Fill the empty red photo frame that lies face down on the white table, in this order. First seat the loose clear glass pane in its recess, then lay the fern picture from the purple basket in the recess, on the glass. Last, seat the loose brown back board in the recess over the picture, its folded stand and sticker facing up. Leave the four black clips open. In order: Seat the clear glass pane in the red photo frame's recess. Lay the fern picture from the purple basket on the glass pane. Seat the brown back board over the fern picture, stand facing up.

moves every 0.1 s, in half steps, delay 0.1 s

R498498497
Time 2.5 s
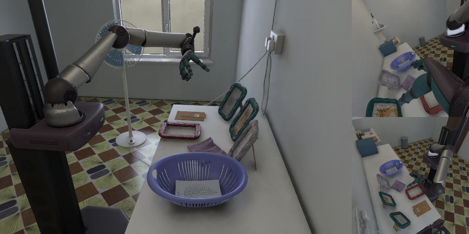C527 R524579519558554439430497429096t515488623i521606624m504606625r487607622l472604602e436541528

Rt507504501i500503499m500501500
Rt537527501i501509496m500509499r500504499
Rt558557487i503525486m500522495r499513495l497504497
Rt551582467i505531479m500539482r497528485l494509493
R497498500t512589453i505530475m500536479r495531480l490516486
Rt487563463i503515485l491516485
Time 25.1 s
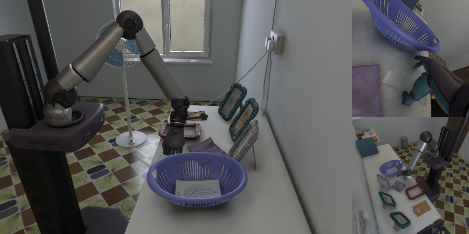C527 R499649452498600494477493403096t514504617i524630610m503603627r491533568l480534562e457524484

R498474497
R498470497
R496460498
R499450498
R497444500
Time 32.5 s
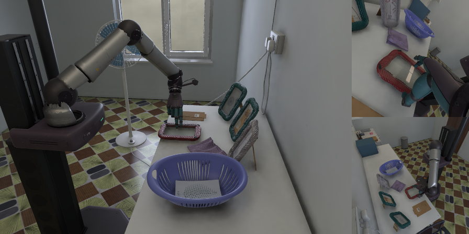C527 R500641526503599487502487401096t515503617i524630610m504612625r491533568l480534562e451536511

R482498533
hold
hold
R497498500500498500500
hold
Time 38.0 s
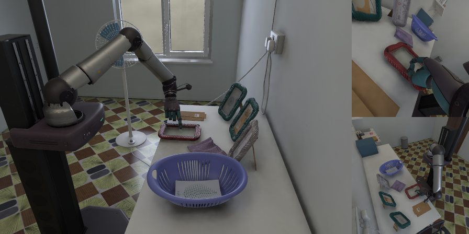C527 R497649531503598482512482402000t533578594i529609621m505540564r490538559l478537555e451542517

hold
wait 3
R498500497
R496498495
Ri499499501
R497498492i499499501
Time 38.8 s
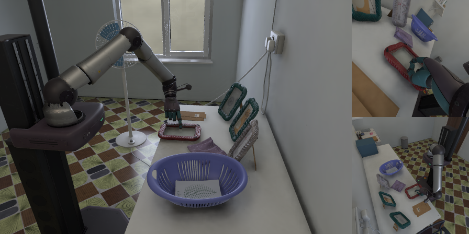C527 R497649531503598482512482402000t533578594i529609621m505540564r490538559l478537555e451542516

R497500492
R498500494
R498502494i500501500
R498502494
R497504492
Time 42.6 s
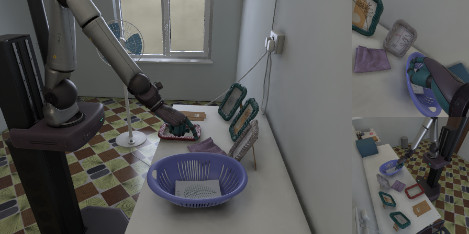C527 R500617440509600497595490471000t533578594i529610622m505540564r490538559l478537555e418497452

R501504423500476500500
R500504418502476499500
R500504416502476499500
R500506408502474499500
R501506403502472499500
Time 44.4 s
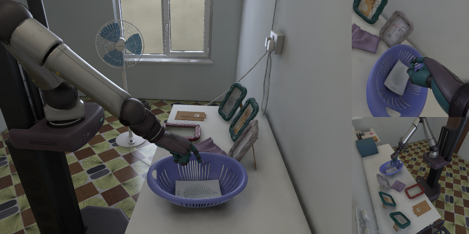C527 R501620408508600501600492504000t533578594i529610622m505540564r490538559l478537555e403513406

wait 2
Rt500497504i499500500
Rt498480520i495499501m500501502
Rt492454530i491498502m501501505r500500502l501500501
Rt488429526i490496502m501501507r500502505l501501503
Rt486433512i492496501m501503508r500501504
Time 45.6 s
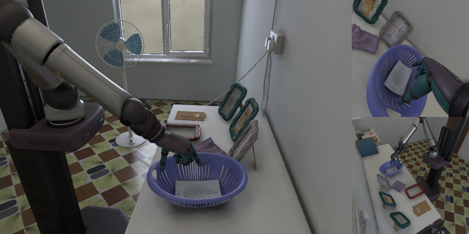C527 R501620408508600501600492504071t515488623i516605624m506544574r490539564l478538558e403513406

Rt503514502
Rt504522504r500500501
Rt504521503
Rt503520500
Rt502515498
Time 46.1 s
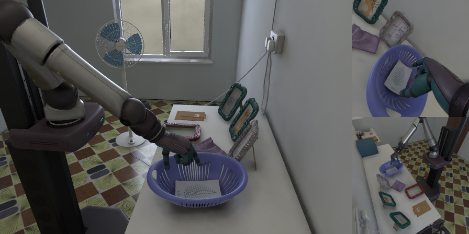C527 R501620408508600501600492504048t519511627i515605624m506544574r490540565l479539559e403513406

Rt501511498
hold
hold
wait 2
R508512501501500494500t495506500i500483502r500501501
R520524500500500490500t495507500i500482502
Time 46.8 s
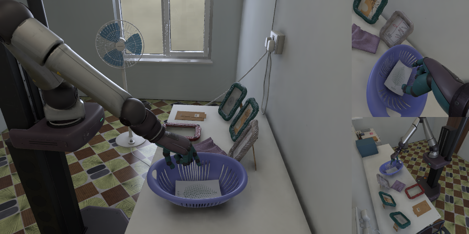C527 R501620408509600501600491504035t519523625i515602625m506544574r490540566l479539559e403514406

R534540500501500484500t496507500i500485501
R543548498501500482500t499501500i500489500
R544552500500500480500t500501500i500489500
R542552499500500480500t500501500i500489500
R538550502500500483500t500502500i500488500
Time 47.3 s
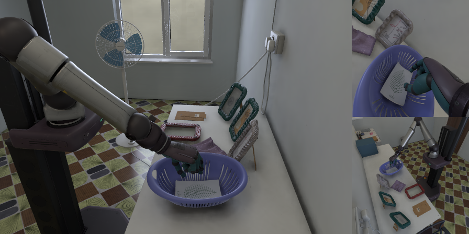C527 R510630408520598502598480504017t515529625i515578626m506544574r490540566l479539559e408525396

R533546501501500487500i500488500
R528544502500500490500i500488500
R526544501500500493500t500508498i500493498r500500499
R524544502500500493500t500501500i500496500r499500500
R524542502500500493500t500506498i500493498r500500499e520558473
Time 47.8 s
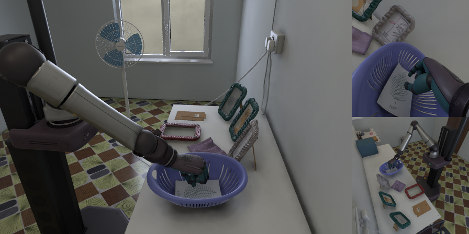C527 R517639408527596502596473504004t515534624i516564625m506544574r490540566l479539559e414536389

R522538504500500493500t500496501i500499501r499500500
R517532500
R511520502
hold
Rr501500500
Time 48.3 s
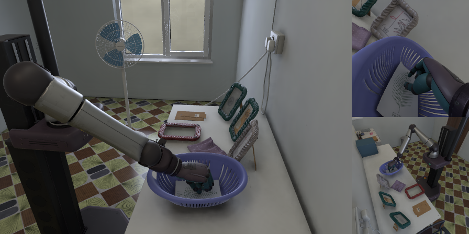C527 R520645408530595502595470504007t515530625i516563626m506544574r489540566l479539559e416544386

R498500501
hold
hold
R498500501
R498502501
R498504501
R498504501
R498498501
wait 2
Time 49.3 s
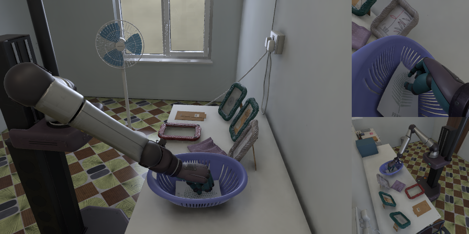C527 R520646408530595502595470504007t515531625i516563626m506544574r491540566l479539559e416544386

Rt499500500
hold
hold
R498502501
R498504501
R498506501
R498508501t500499500
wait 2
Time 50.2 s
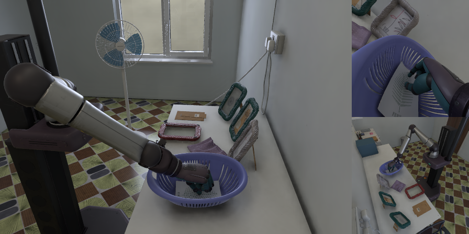C527 R520647408530595502595470504007t515531624i516563626m506544574r491540566l479539559e417545385

hold
R498498501
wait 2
R498500501
R497502502
R494502502
R488502501
R486502501
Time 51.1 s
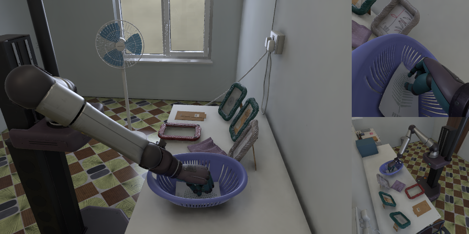C527 R520647408530595502595470504007t515531624i516563626m506544574r491540566l479539559e416546385

R483500500
R483500500
R483500500t500498501
R483500500
R484500502
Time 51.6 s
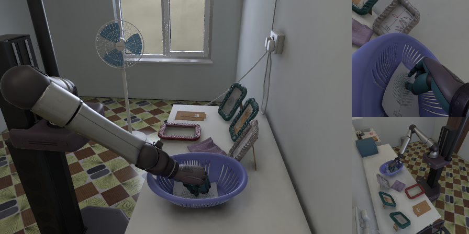C527 R517647408530595502595470504005t515532624i516563626m506544574r491540566l479539559e414546384

R488500501t500496501
R493500500
Rt500495501
hold
Rt500494501
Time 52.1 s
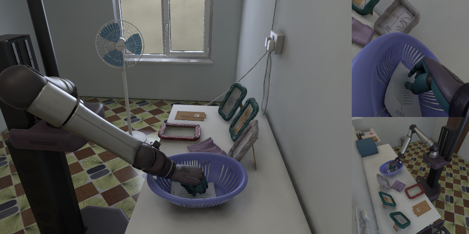C527 R515647408530595502595470504006t515532624i516563626m506544574r491540566l479539559e413546384

hold
R498496501t500494501
R498486501t500493501
R497478502
R496470501
R488466501500500503500t500502500
R480464500500500510500t500504500
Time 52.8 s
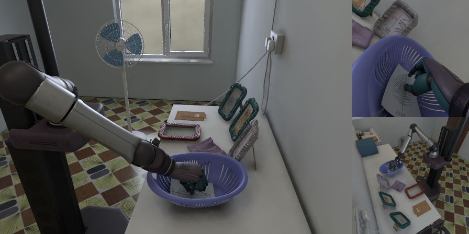C527 R515643408530595502595470504012t515526625i516563626m506544574r491540566l479539559e411542386

R469464498499500518500t500504499
R457464499499500526500
R450464499498500531500
R444464498498500531500
R448466496497500530500
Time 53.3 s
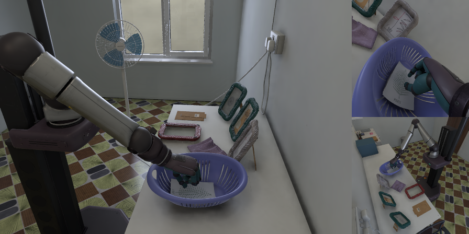C527 R506637407514599501599486505008t515530624i516563626m506544574r491540566l479539559e412526396

R454470499497500527500
R466478500498500521500
hold
hold
hold
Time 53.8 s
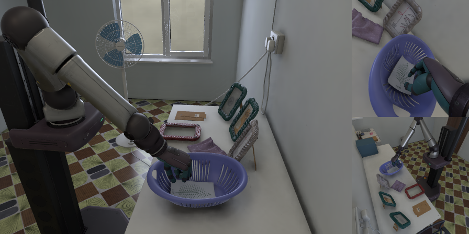C527 R500633407501600500600499505008t515530624i516563626m506544574r491540566l479539559e412517405

R497498500
hold
R498498501502496499500
R505502504504484495500
R512504503505470489500
R519506506505460486500
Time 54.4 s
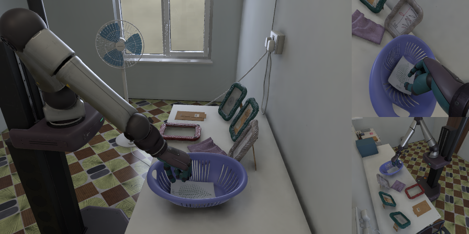C527 R500633407502600501599498511008t515530624i516563626m506544574r491540566l479539559e409520400

R522506504505456484500
R524506505507454483500
R522506504507454483500
R522506504507454483500
R521506505507454483500
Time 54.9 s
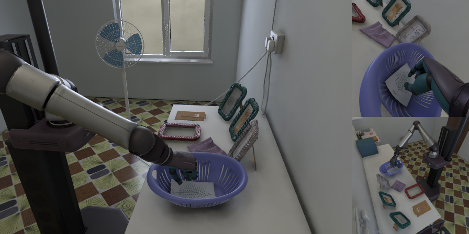C527 R506635408512599508590486541008t515530624i516563626m506544574r491540566l479539559e401541384

R522508506507454483500
R522508506508454484500
R524514505508454484500
R524520505509454486500
R525528504511454487500
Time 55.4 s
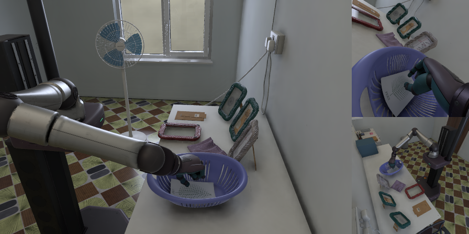C527 R511637409519597518570474566008t515530624i516563626m506544574r491540566l479539559e402563377

R524532502510454490500
R521532505510458493500
R515530504508466494500
R510524503505478496500
R504520502
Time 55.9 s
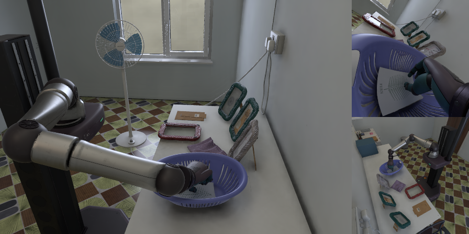C527 R515643410518594529548466581008t515530624i516563626m506544574r491540566l479539559e412578377

R498514501
R491512501
R487506502
R484502502
R481498501
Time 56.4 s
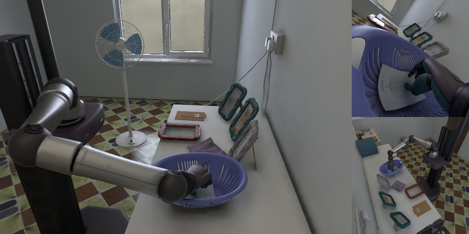C527 R514646410517594530547466581008t515530624i516563626m506544574r491540566l479539559e411580377

R483496500
R484488499
R487482499
R490472500
R492468499
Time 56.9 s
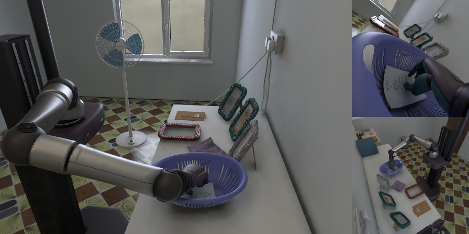C527 R511644410517594530547466581008t515530624i516563626m506544574r491540566l479539559e409578376

R494466492495500504500
R494466485486500508500
R491466474475500513500
R490466465467500519500
R490466463465500520500
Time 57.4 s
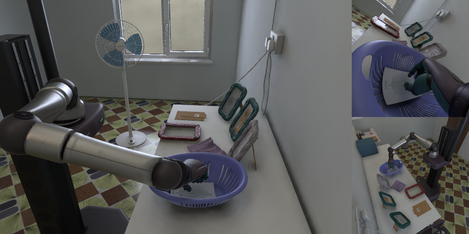C527 R509637406511597520549477584008t515530624i516563626m506544574r491540566l479539559e409567377

R491470464469500518500
R494478478477500512500
R496488488488500507500
hold
hold
